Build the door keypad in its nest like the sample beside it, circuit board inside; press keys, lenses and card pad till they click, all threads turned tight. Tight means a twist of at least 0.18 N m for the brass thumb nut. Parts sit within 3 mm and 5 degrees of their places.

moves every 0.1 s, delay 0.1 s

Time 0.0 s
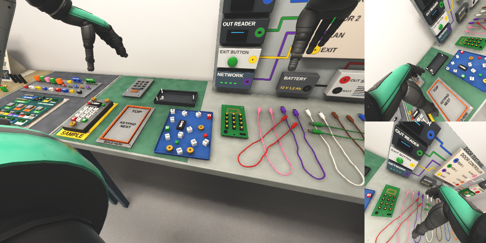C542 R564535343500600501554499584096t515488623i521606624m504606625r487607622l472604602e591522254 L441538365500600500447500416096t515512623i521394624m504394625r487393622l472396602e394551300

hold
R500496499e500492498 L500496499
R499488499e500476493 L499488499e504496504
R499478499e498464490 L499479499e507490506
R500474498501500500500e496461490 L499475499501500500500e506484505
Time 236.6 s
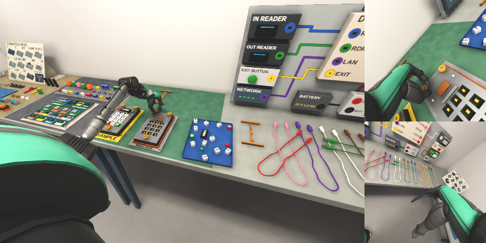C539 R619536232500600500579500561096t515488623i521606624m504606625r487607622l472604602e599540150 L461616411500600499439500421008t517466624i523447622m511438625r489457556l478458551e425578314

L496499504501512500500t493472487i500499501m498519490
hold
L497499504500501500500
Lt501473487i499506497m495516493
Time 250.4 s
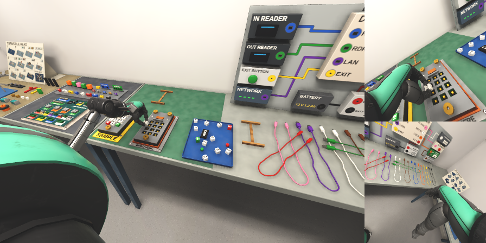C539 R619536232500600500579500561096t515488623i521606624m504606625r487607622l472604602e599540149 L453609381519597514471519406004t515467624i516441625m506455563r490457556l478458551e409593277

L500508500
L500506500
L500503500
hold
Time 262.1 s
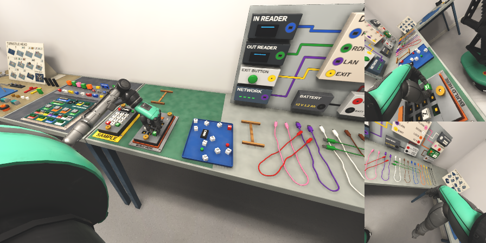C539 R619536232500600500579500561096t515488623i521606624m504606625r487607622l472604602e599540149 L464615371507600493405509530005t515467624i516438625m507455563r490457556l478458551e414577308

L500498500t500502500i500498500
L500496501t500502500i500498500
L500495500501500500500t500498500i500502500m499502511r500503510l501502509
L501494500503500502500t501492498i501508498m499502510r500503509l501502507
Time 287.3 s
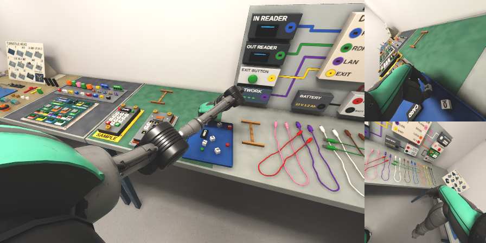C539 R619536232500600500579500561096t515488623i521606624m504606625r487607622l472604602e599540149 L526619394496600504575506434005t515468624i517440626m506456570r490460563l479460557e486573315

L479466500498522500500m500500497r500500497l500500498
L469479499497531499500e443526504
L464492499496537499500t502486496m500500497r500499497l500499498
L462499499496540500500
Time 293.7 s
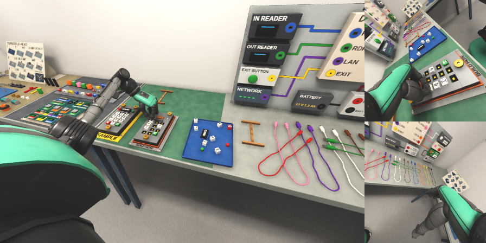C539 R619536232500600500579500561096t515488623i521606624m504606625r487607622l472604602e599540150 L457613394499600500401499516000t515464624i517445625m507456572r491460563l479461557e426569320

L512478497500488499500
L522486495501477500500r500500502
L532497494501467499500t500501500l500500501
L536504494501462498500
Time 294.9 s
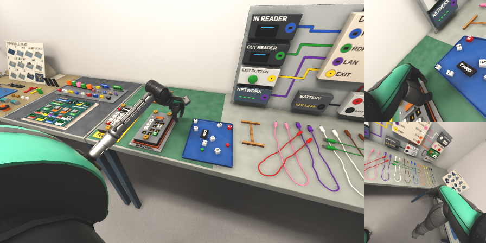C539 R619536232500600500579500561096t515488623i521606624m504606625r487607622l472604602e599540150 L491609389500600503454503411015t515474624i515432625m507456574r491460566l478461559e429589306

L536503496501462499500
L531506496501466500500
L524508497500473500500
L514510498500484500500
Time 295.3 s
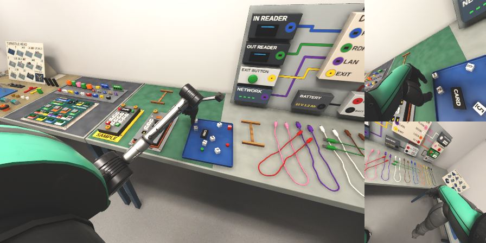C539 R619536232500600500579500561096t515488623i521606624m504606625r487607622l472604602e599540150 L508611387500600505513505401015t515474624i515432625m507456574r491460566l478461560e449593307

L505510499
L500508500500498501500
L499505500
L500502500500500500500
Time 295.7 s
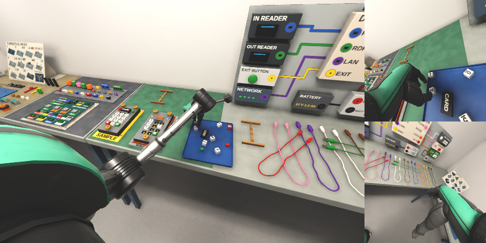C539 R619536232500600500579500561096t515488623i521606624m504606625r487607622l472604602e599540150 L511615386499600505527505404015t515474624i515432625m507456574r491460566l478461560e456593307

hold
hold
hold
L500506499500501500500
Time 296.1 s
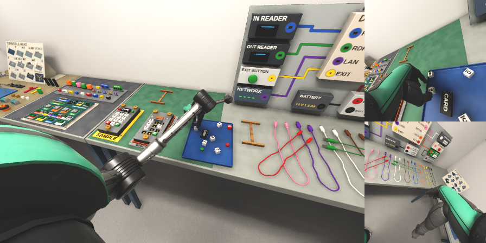C539 R619536232500600500579500561096t515488623i521606624m504606625r487607622l472604602e599540150 L511616386498600505528505404015t515474624i515432625m507456574r491460566l478461560e456593307

L500511498
L500514498
L500512499t500497500i500502500
L500507499t500491500i501508500
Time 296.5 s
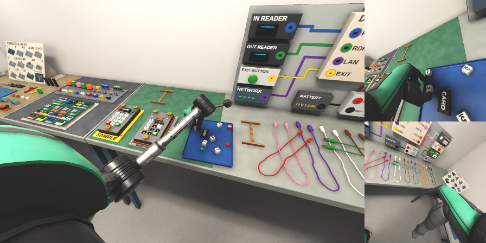C539 R619536232500600500579500561096t515488623i521606624m504606625r487607622l472604602e599540150 L511619386498600505527505404015t515474624i515432625m507456574r491460566l478461560e455594306

Lt500498500i500503500
Lt500493499i500506499m500500499r499499499l500500499
L500500500t500498500i500501500m499500500r499499500l501500500
Lt500493498i501507498m500500499r500499499l501500499
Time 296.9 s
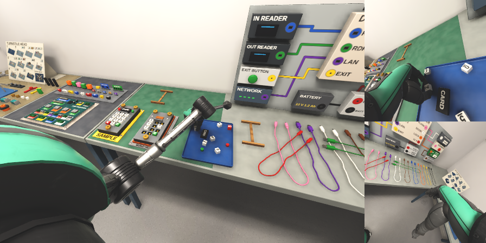C539 R619536232500600500579500561096t515488623i521606624m504606625r487607622l472604602e599540150 L511621386498600505527505404007t515469624i515437625m507456574r490460565l478461559e455595305

Lt501489497i502512497m500500497r500500497l501500498
Lt501486495i502514495
L500497500t501487496i502513496m500500497r500500497l501500497
L500487500t501486496i502513496m500500497r500500497
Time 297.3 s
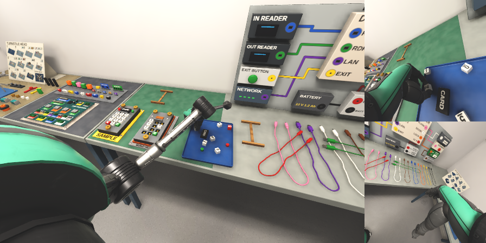C539 R619536232500600500579500561096t515488623i521606624m504606625r487607622l472604602e599540150 L511621386498600505527505404005t515467624i516439625m506456571r490460563l479461557e455595305

L499474500500502500500m500500497l501500498
L492465501499510500500m500500497r500500497l500500498
L483464502498520500500
L475477504496529501500t501487496m500500497r500499497l500500498e462492506
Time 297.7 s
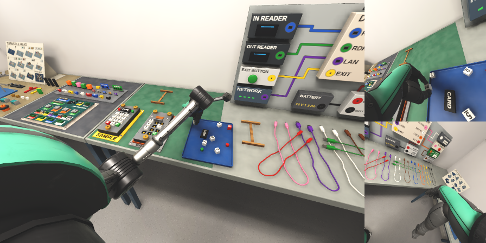C539 R619536232500600500579500561096t515488623i521606624m504606625r487607622l472604602e599540150 L510612386499600505521505402005t515467624i516439625m507456568r490460560l479461555e454593307

L470492505495535501500
L468499505495537500500
L469500505496537500500i502514495m500499497r499499498l500499499
L469499505496537500500
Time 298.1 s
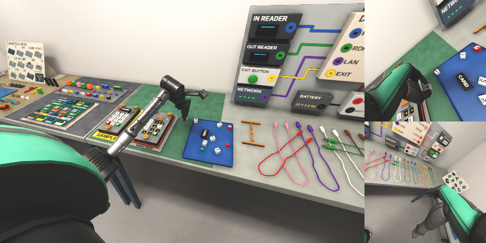C539 R619536232500600500579500561096t515488623i521606624m504606625r487607622l472604602e599540149 L497606388499600498468498405005t516467624i516439625m507456565r490459558l479461553e438590308

L469499505496537500500
L469499505496537500500r500499499l500499499
L469500505495538500500
L469500505495538501500
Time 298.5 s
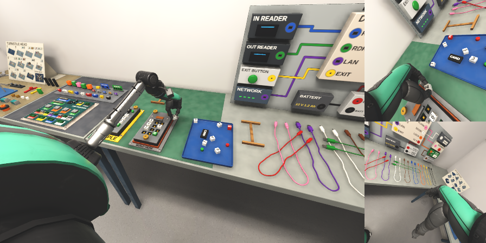C539 R619536232500600500579500561096t515488623i521606624m504606625r487607622l472604602e599540150 L484606390496600494423493436005t515467624i515439625m507455563r490458556l478459552e426583310

L469499505496537501500
L470499505496537500500
L471500505496536500500
L476502504497529501500
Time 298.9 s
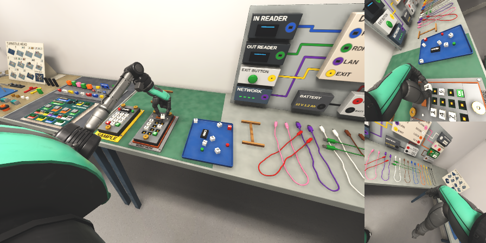C539 R619536232500600500579500561096t515488623i521606624m504606625r487607622l472604602e599540149 L473606391492599491403490479005t515467624i515439625m507455563r490458556l478459551e427574317

L483504503498521501500
L490507501499512501500
L496509500500505501500
L499510500500502501500
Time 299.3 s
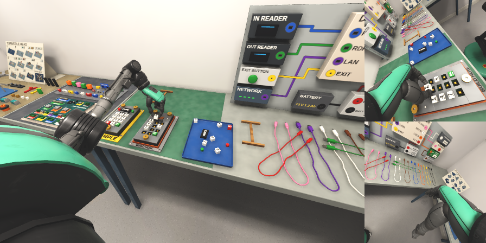C539 R619536232500600500579500561096t515488623i521606624m504606625r487607622l472604602e599540149 L465607392489599490401490512005t515467624i515439625m507455563r490458556l478459551e432567323

L500508500
L500505500
L500504500
hold
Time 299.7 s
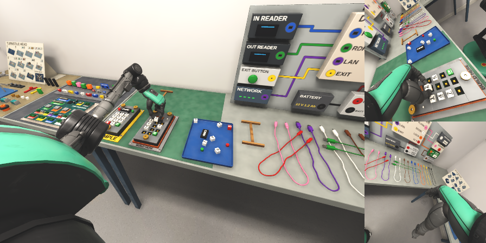C539 R619536232500600500579500561096t515488623i521606624m504606625r487607622l472604602e599540149 L465611392487599490402489514005t515467624i515439625m507455563r490458556l478459551e433568323

hold
hold
L499503500499504499500
L499506500499507498500
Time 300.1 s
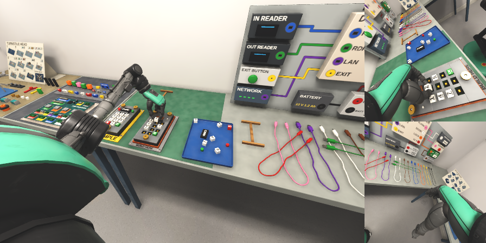C539 R619536232500600500579500561096t515488623i521606624m504606625r487607622l472604602e599540150 L465612392488599490402489515005t515467624i515439625m507455563r490458556l478459551e433568323

L500506500499506499500
L500505500
L499504500
L500503500
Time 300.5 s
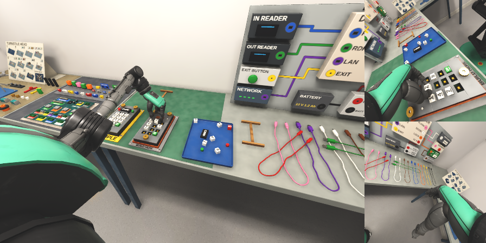C539 R619536232500600500579500561096t515488623i521606624m504606625r487607622l472604602e599540149 L465614392488599490403491522005t516467624i515439625m507455563r490458556l478459551e435567324

L501502501
L502502502
L502502502501500498500
L501503500502500497500
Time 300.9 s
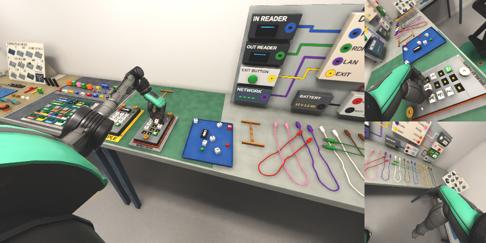C539 R619536232500600500579500561096t515488623i521606624m504606625r487607622l472604602e599540150 L465615393488599490403491521005t516467624i516439625m507455563r490458556l478459551e436566325

L498503499503500493500
L496503498504500490500t499490497i502510497r500499500l500499500
L496503498504500490500t500497499i501503499
L497503499504500493500t500501500i500500499r500501500l500501500
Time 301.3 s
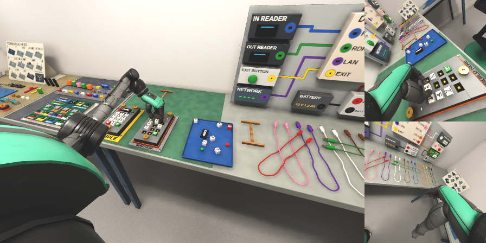C539 R619536232500600500579500561096t515488623i521606624m504606625r487607622l472604602e599540150 L465615392497600494402498521005t516467624i516439625m507455563r490458556l478459551e432569323

L497502500502500496500t501502500i500500499r500501500l500501500
L498501500t500504501i499500500
L499500500t500505501i500499500
L499498500t500506501
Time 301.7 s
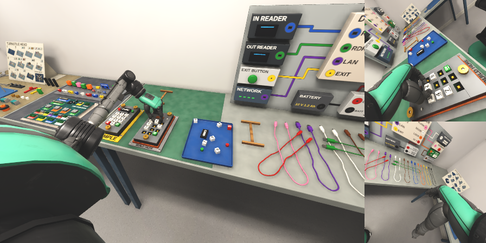C539 R619536232500600500579500561096t515488623i521606624m504606625r487607622l472604602e599540150 L464615392504600498402504522006t516466624i515435625m507455563r490458556l478459551e430571321

L499495500501499502500t500506501
L500493500502499504500t499504501i500502500m499502512r500501510l501502508
L500495500502500503500i500503501
Lt499500500r500501508l501501507
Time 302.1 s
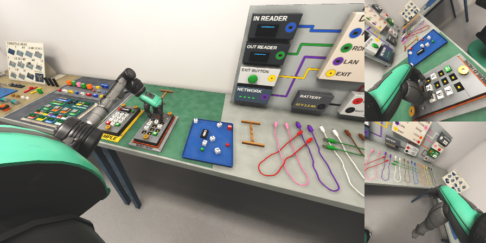C539 R619536232500600500579500561096t515488623i521606624m504606625r487607622l472604602e599540150 L464613392500600500402500521010t516471624i515436625m506457568r490460561l478461555e429571320

Li500505500m500499503
Li501507500
L500501500i501507500
Li501506500
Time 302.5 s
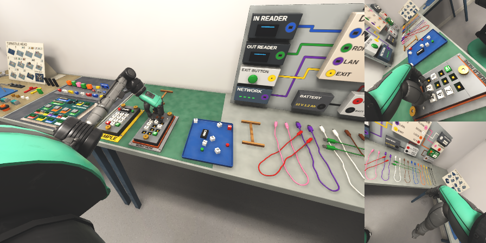C539 R619536232500600500579500561096t515488623i521606624m504606625r487607622l472604602e599540149 L464613392500600500402500521007t515471624i516440626m506457574r490460566l479461559e428571320

L500503500i501507499
L500504500t500494499i501506498m500500499
L500506500t500491498i501508497m500500497r500500498l500499498
L499507500r500500497l501500497
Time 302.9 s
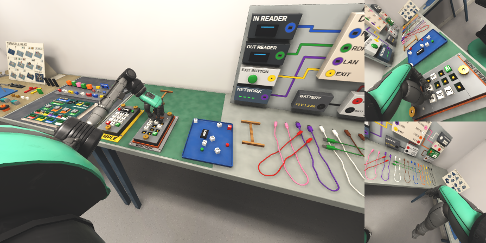C539 R619536232500600500579500561096t515488623i521606624m504606625r487607622l472604602e599540150 L464613392500600500402500521001t515468624i517447626m506456574r490460566l479461560e429571320

Lm500500497r500500497l501500497
L498506501t500499500m500500497r500500497l500500498
Lr500499498l500499498
L497506501m500500498
L497505501i500504498
L497503501t500503500i500499499m500500501r500500501l500500501
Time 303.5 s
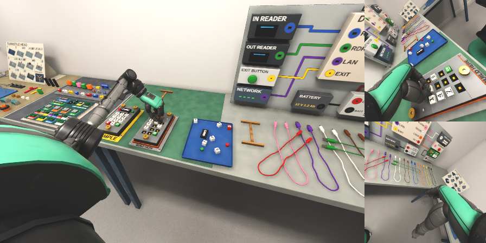C539 R619536232500600500579500561096t515488623i521606624m504606625r487607622l472604602e599540150 L465614392501600500402501521000t515462623i517449625m506456569r490459561l479460555e429572320

L497500501t500508501i499490500m500501503r500500502l500501502
L497496501t500512502i499484501m500501504r500501504l500501504
L500490500i499485501m500501503
L506482496500497500500i499491501m500500502
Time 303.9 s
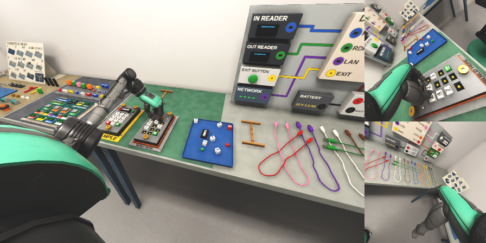C539 R619536232500600500579500561096t515488623i521606624m504606625r487607622l472604602e599540149 L464613392500600500402500521009t515471624i516437625m506457572r490460564l479461558e429571320

L514478491500492500500i499497500m500499502r500500501
L530487483500482499500
L546499475500473498500
L554505470500468498500
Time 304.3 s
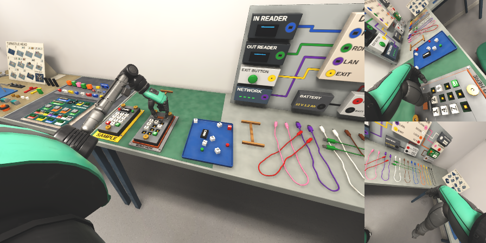C539 R619536232500600500579500561096t515488623i521606624m504606625r487607622l472604602e599540150 L473607387500600500400500503015t515475625i515432625m506457574r490460566l479461559e425575316

L556505469500467498500
L556505469500467497500e505528475
L556506468500467497500e514527479
L555505469501468498500e523525483
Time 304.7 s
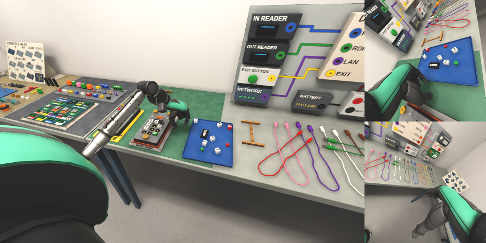C539 R619536232500600500579500561096t515488623i521606624m504606625r487607622l472604602e599540150 L493609377501600502408502461016t515475625i515432625m506456574r490460566l479461559e424587305

L553504472501469498500
L543506477500474498500
L531507484500481498500
L517509492501489499500
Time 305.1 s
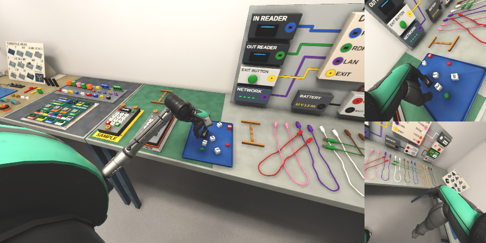C539 R619536232500600500579500561096t515488623i521606624m504606625r487607622l472604602e599540150 L516612364503600503435505424016t515475625i515432625m506456574r490460566l479461559e435596299

L506510497
L500508499500499500500
L499505500
hold
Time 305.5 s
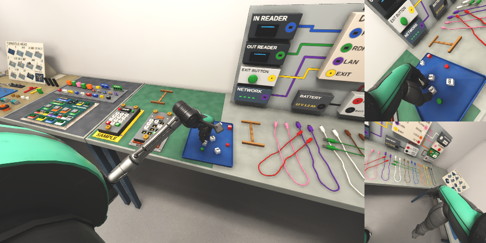C539 R619536232500600500579500561096t515488623i521606624m504606625r487607622l472604602e599540150 L519615363504600505441506420016t515475625i515432625m506456574r490460566l479461559e438599296

L500501500
hold
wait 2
L499506500
L499511500500501500500
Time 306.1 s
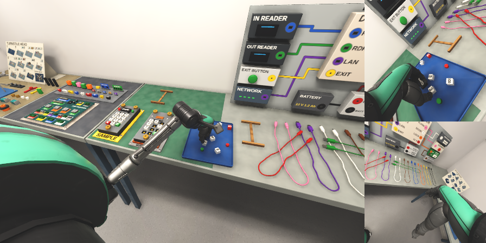C539 R619536232500600500579500561096t515488623i521606624m504606625r487607622l472604602e599540150 L519616363503600504441506420016t515475625i515432625m506456574r490460566l479461559e438599296

L500513499
L500511500t500495500i500503500
L500507500t500493500i501508500
Li501511500
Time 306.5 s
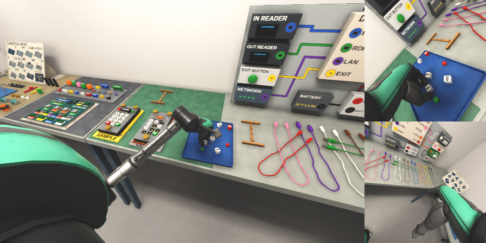C539 R619536232500600500579500561096t515488623i521606624m504606625r487607622l472604602e599540150 L519620363503600504440506420015t515474625i515432625m506456574r490460566l479461559e437600294

Lt500494500i500505500
Lt500498499
Lt501492498i501505498m500500499r500500499
Lt501488496i502512496m500500497r500500497l501500497
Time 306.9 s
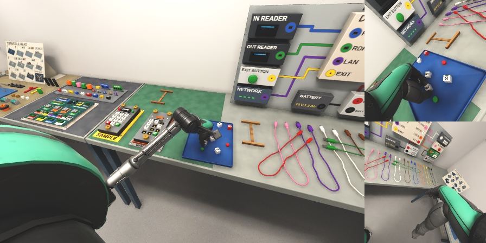C539 R619536232500600500579500561096t515488623i521606624m504606625r487607622l472604602e599540150 L519621362503600504440506420007t515469625i515438626m506456574r490460566l479461559e437600294

Lt501485495i502514495
L500497500m500500497r500500497
L500486500i502514495m500500497r500500497l501500498
L498474501500498500500m500500497l500500498
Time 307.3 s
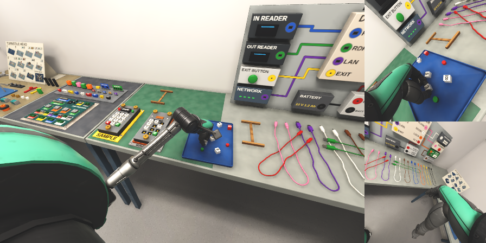C539 R619536232500600500579500561096t515488623i521606624m504606625r487607622l472604602e599540150 L519621362503600504440506420005t515467624i516439625m506456572r491460563l479461557e437600294

L490466505501490500500m500500497r500500497l500500498
L480465511502480499500t502485496m500500497r500500497l500500498
L471477516503471499500
L466491519504465499500m500500497r499499498l500499498
